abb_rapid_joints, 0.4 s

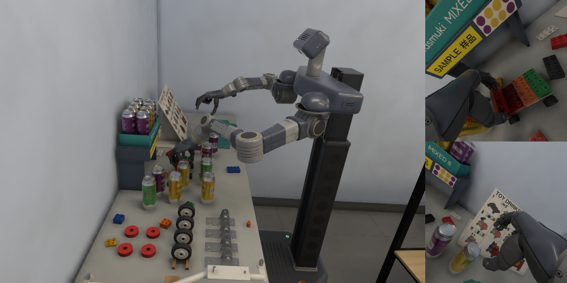R joints 80 89 -85 125 45 -56 58, 494 -271 1038, 37 0 -93, 93 0 37, 73, tips 15 3 124, 24 91 125, 7 91 125, -10 41 66, -21 39 59. L joints 30 82 -95 88 48 -67 67, 581 92 900, 0 0 -100, -100 0 0, 57, tips 15 -11 125, 24 -83 125, 7 -84 125, -10 -42 56, -22 -42 51. Torso joints 553. Base. Camera 485 1296 1568, -3 -91 -42, -100 0 6
T_ROB_R: MoveAbsJ [80.3,88.6,-85.0,125.1,44.9,-56.1,57.8], vmax, fine, tool0;
T_ROB_R: g_MoveTo 73.3;
T_ROB_R: Set_thumb [15.2,2.8,123.9];
T_ROB_R: Set_index [24.1,91.3,125.3];
T_ROB_R: Set_middle [6.6,90.9,124.9];
T_ROB_R: Set_ring [-9.8,40.7,65.9];
T_ROB_R: Set_little [-21.4,38.7,59.3];
T_ROB_L: MoveAbsJ [29.7,81.9,-95.0,87.8,48.4,-67.4,67.4], vmax, fine, tool0;
T_ROB_L: g_MoveTo 57.3;
T_ROB_L: Set_thumb [14.7,-11.2,124.6];
T_ROB_L: Set_index [23.5,-83.3,125.4];
T_ROB_L: Set_middle [6.6,-83.7,125.2];
T_ROB_L: Set_ring [-10.4,-42.3,56.0];
T_ROB_L: Set_little [-22.0,-42.1,50.7];
Set_torso [553.3];
Set_base [0.0,0.0,0.0];

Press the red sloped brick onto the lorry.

T_ROB_R: Set_thumb [15.3,2.5,123.8];
T_ROB_R: Set_middle [6.6,91.2,124.8];
T_ROB_R: Set_ring [-9.8,40.8,66.3];
T_ROB_R: Set_little [-21.2,38.8,59.4];
T_ROB_L: MoveAbsJ [29.9,81.1,-95.5,87.7,47.4,-66.9,67.7], vmax, fine, tool0;
T_ROB_L: g_MoveTo 42.4;
T_ROB_L: Set_thumb [17.8,-50.1,114.6];
T_ROB_L: Set_index [21.8,-62.3,122.4];
T_ROB_L: Set_middle [6.0,-63.7,120.2];
T_ROB_L: Set_ring [-10.6,-42.5,55.9];
T_ROB_L: Set_little [-21.3,-41.3,51.2];
Set_base [-0.1,0.1,0.0];
